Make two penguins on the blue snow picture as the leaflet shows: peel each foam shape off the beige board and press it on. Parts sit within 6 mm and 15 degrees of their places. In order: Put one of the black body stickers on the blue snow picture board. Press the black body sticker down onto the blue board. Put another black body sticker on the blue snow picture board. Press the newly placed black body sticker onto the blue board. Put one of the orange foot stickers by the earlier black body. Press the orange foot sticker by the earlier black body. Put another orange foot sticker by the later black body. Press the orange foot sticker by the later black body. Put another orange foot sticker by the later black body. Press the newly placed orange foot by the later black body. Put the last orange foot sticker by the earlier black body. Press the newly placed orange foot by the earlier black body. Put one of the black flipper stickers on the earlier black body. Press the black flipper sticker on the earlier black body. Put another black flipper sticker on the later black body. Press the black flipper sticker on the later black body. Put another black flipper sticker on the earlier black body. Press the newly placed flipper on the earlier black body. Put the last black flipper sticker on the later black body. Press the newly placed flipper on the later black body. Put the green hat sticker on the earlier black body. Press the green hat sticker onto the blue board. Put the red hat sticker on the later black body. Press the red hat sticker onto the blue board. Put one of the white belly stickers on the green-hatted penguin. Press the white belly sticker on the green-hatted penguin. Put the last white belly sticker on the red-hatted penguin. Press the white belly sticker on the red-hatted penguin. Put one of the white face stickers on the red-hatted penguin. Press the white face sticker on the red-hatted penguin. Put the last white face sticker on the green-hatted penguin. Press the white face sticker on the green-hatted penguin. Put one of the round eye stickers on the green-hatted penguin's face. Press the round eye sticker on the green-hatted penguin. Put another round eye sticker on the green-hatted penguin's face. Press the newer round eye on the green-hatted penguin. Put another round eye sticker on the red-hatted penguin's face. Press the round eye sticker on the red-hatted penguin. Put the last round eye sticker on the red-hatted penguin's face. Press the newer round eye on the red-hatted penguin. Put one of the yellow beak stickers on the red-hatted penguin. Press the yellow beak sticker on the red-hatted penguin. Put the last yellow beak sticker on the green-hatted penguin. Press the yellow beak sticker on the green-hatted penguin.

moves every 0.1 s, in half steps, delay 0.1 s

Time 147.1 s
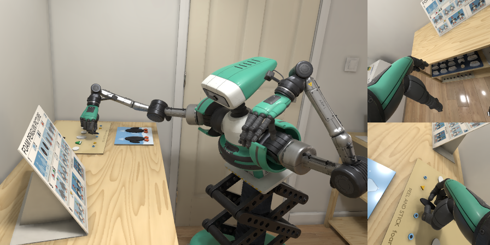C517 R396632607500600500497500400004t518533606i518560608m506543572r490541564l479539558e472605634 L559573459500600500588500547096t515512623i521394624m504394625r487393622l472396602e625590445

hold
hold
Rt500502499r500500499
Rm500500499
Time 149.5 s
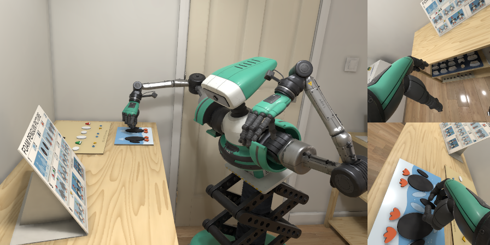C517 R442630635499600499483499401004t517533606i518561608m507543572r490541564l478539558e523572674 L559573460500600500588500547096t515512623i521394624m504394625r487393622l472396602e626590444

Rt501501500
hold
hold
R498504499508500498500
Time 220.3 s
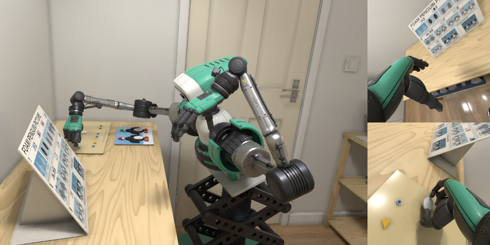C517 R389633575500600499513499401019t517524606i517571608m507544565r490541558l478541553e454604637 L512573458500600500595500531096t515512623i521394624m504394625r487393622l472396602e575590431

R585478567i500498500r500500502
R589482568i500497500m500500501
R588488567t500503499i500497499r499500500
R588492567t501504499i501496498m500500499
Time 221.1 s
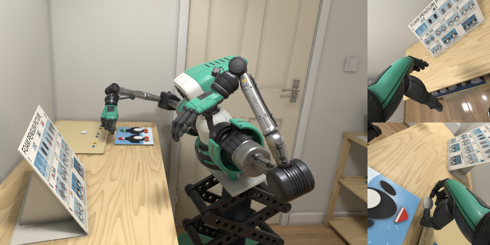C517 R426627604499600499513499401018t517524606i517570607m507544565r490542558l479541553e492596674 L512573458500600500595500531096t515512623i521394624m504394625r487393622l472396602e575590431

R568516553
R547522537e562482516
R524516519e532496507
Rr500500499
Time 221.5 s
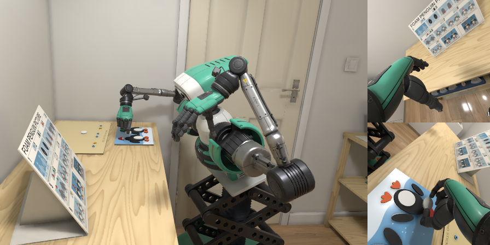C517 R439631614499600499513499401018t517524606i517570608m507545564r490543557l478542552e506591678 L512573458500600500595500531096t515512623i521394624m504394625r487393622l472396602e575590431

Rt500502500i500498500m500500501r500500501l501499501
Rm500499502r500499502l501499502
R500502500i500498499m500499502
R499512502t500503499i500497499m500499502
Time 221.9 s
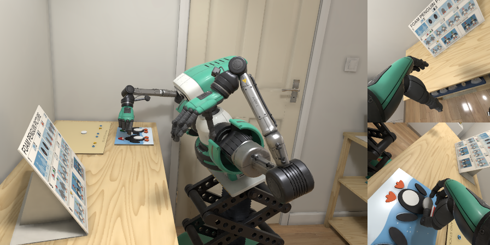C517 R439631614499600499514499401017t517525606i517570608m507544566r490542559l479541553e506591678 L512573458500600500595500531096t515512623i521394624m504394625r487393622l472396602e575590431

R497522501501500498500
R497526501
R500522500
R502516501
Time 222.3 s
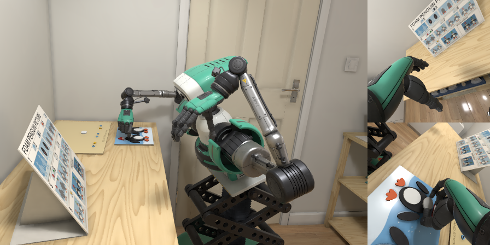C517 R439635614500600499513499401017t517525606i517570608m507544567r490542559l479541554e505591678 L512573458500600500595500531096t515512623i521394624m504394625r487393622l472396602e575590431

R500510500
hold
R500504500t500502500i500498500m500500501r500500501l500500501
Rt500501500i500499500m500500501
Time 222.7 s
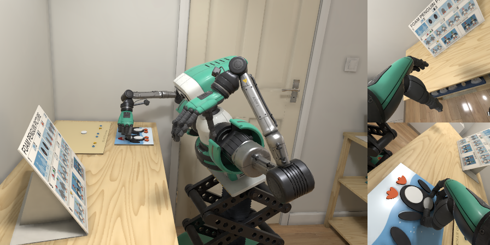C517 R439637614500600499513499401017t517524606i517569607m507544567r490542559l479541554e505591678 L512573458500600500595500531096t515512623i521394624m504394625r487393622l472396602e575590431

Rt500499500i500501501m500500499r500500499l500500499
Ri500502501m500500499r500500499l500500499
Rt500498500i500503501
Rt499497500i499504500
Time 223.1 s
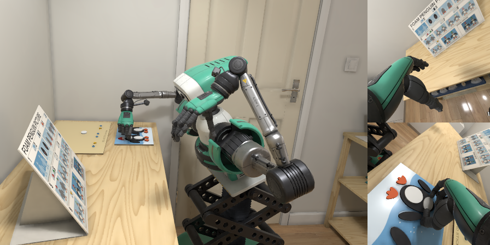C517 R439637614500600499513499401018t517524606i517570607m507544567r490542559l478541553e505591678 L512573458500600500595500531096t515512623i521394624m504394625r487393622l472396602e575590431

Rt499496501i499504500
Rt499496500i499504500
R500496500t500498500i500501500m500500501r500500501l501500501
R500484500506500502500
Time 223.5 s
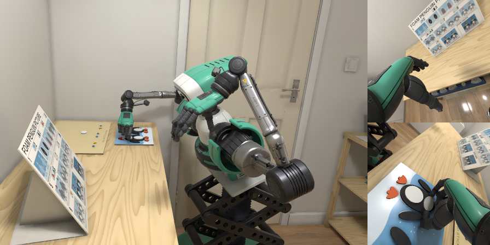C517 R439638614500600499514499401024t516520607i516574607m507544567r490542559l478541553e505591678 L512573458500600500595500531096t515512623i521394624m504394625r487393622l472396602e575590431

R501474503512500501500m500500503r500500502l500500502
R499480523513500502500m500500504r500500502l500498503
R495494543511500502500m500500505l500499504
R495504535r500500502l501499503
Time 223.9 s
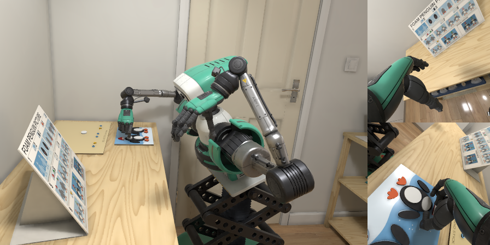C517 R439634616499600506513506401025t517519607i516575608m507543570r490541561l478540556e505591678 L512573458500600500595500531096t515512623i521394624m504394625r487393622l472396602e575590431

R498508513m500500502r500500502
R500510500m500500501r500500502l500500501
R501510498r500500502l500500501
R500510500
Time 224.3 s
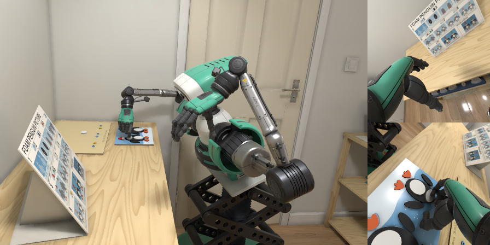C517 R438636621499600508513508401025t517519607i516575608m507543574r490541564l479539559e506590678 L512573458500600500595500531096t515512623i521394624m504394625r487393622l472396602e575590431

R502510501r500499501
Rr500499501
hold
Ri500501502
